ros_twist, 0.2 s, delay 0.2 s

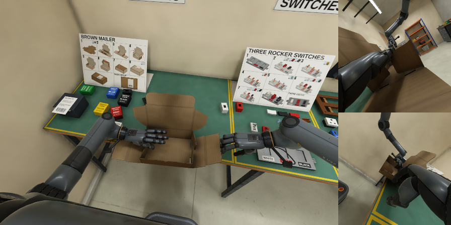R 437 -193 898, -1 35 -94, 0 94 35, 44, tips 17 16 124, 26 78 125, 6 75 124, -15 78 121. L 433 152 822, -4 -63 -78, -12 77 -62, 27, tips 57 -103 75, 33 -143 97, 6 -150 106, -22 -144 97. Base. Head 10 52. Camera 124 11 1514, 61 11 -79, 17 -98 0

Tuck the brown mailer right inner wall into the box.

right_twist: {linear: {x: -0.004, y: 0.117, z: 0.021}, angular: {x: 0.14, y: 0.03, z: -0.02}}
right_gripper: {position: 0.047}
right_thumb: {thumb_x: 0.000, thumb_y: 0.000, thumb_z: 0.000}
right_index: {index_x: 0.000, index_y: 0.000, index_z: 0.000}
right_middle: {middle_x: 0.000, middle_y: 0.007, middle_z: 0.003}
right_ring: {ring_x: 0.000, ring_y: 0.000, ring_z: 0.000}
left_twist: {linear: {x: 0.000, y: 0.000, z: 0.000}, angular: {x: 0.00, y: 0.00, z: 0.00}}
left_gripper: {position: 0.027}
left_thumb: {thumb_x: 0.000, thumb_y: 0.000, thumb_z: 0.000}
left_index: {index_x: 0.000, index_y: 0.000, index_z: 0.000}
left_middle: {middle_x: 0.000, middle_y: 0.000, middle_z: 0.000}
left_ring: {ring_x: 0.000, ring_y: 0.000, ring_z: 0.000}
cmd_vel: {linear: {x: 0.000, y: 0.000}, angular: {z: 0.00}}
head: {pan: 0.00, tilt: 0.00}
